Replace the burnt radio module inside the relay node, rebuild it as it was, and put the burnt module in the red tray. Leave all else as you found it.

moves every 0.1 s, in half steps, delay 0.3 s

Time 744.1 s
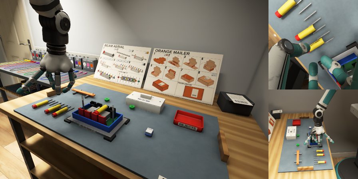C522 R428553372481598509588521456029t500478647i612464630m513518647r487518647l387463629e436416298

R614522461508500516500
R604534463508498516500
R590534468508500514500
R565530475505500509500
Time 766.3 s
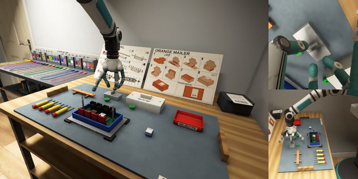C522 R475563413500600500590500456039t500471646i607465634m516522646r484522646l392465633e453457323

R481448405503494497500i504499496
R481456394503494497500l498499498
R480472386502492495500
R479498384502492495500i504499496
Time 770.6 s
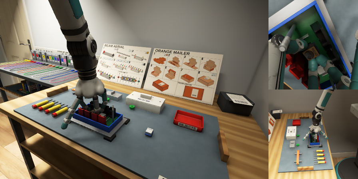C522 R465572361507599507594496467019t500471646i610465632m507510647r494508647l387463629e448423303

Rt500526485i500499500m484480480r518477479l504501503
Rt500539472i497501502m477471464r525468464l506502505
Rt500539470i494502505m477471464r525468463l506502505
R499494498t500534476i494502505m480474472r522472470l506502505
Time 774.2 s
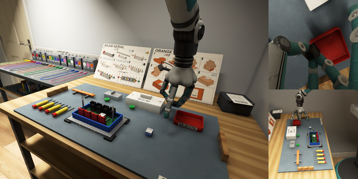C522 R548558362506600508595496468011t500475645i590471645m506507647r496505648l412471646e486439296

R517508500t501528483m480479478r518471472
R504506499t501528483
R499506498t501528483
hold
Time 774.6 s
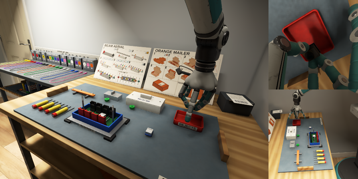C522 R564561362506600508595496468011t500475645i590471645m506507647r496505648l411471645e493451296

hold
hold
Rt501528483r519470471
hold
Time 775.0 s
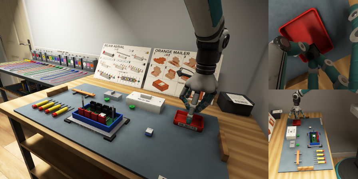C522 R565562362507599508595496468012t500475645i590471645m506507647r496505648l411471645e494452296

hold
R496496500
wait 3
R496508500t501523487m483483483r516473476l501500500
R492518501t501517492i499501500m486488488r513477482
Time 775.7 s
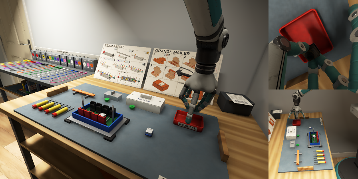C522 R565562363507599508595496468011t500475645i590471645m506507647r496505648l411471645e494452296

R494524500t501513495m489491492r510481486
R497524499t501510496m492490492r509483488
R499528498t501510496m493491493r509485489
R497530499t501509496m494493494r508486490
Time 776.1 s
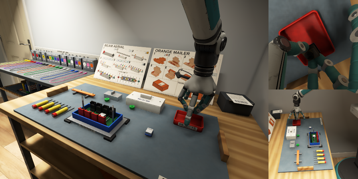C522 R564565363507599508595496468012t500474646i589471645m506507647r495505649l412471646e494453297

R497530499t501509497m494494495r507488492l499500500
R497526499t501508497m494495496r506490493
R499518498t501508497r506491494
R499512498m495496496r507495495
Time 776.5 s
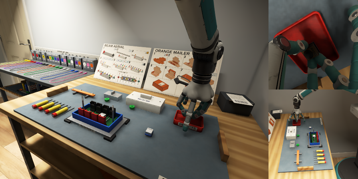C522 R564572363507599508595496468013t500471647i588471645m506506647r495504648l412471646e495457298

Rr506495496
Rm495496496
hold
hold
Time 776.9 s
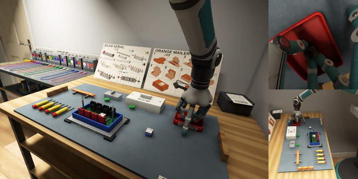C522 R564576363507599508595496468014t500471647i588471645m507506647r495505648l411471645e496460299

Ri501499500
Rt500505498m496497497r504495497
R497500499t500502499i499500500m499499499r501498499
Rt500499500i499501500m501500500r500500499
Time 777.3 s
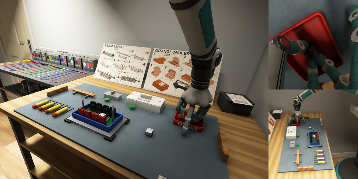C522 R564576363507599508595496468014t500472647i589471645m507507647r495505648l411471645e496460299

Rr499501499
Rt500499500m500501500
Rt500499500r499501499
Rt500497500m501502499r498502499
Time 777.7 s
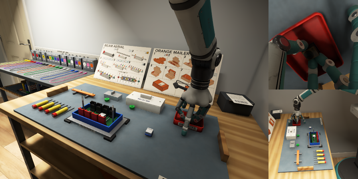C522 R564576363507599508595496468016t500471647i588471645m508508647r494506649l411471645e496460299

R499488498t500493500i508497496m504507499r496506499l492497496
R499472498t500491500i516495491m508512500r493512500l487496492
R499452498t500492500i516495491m509515500r491515500l487496492
R497440499t500496500i514495490r491513500l488496491
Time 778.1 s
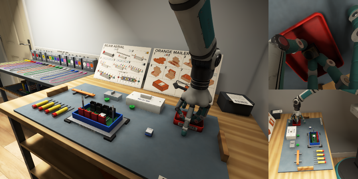C522 R564576363507599508595496468020t500468647i589472645m509509647r493508647l411471645e496460299

R497448499t500500499i509497492l488496491
R497464497t500502500i504498496
R499482498t500503500i504499497r499502500l495498495
Rt500503500l498499498
